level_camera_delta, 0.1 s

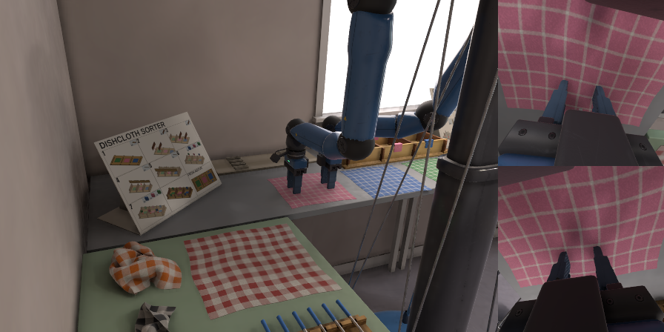R 300 615 1336, 0 100 0, -29 0 96, 40. L 167 616 1294, 0 100 0, 30 0 -96, 42. Base. Camera 629, 0 38 93, 100 0 0

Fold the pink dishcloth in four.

R500501500 L500503500 B500500500
